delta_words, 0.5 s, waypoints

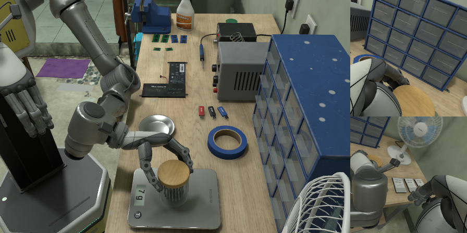R -303 444 488, 0 100 0, 69 0 -72, 104, tips 9 -10 133, 25 112 135, 7 113 135, -11 113 131. L -3 603 433, 50 56 -66, -80 0 -60, 65, tips 12 -9 134, 25 -89 135, 6 -91 136, -12 -89 131. Camera 697, 0 69 73, 100 0 0

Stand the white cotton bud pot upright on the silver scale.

R right 0 tipaway 0 L right 0 open 2t500501500i500499500m500499500r500499500
